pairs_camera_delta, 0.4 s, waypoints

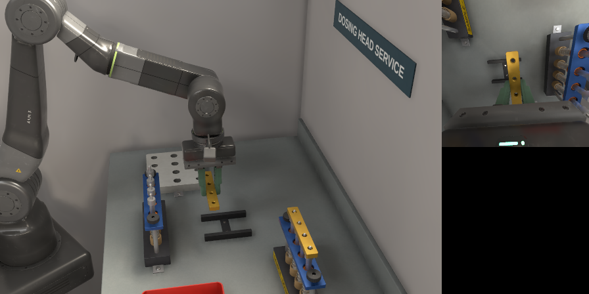R -24 94 1190, 3 86 52, -99 10 -12, 21. Camera 809, -2 -86 -51

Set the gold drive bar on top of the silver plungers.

position x=-77 y=-40 z=-38 rotation rx=+0.2 ry=-0.3 rz=+0.4 grip=-21
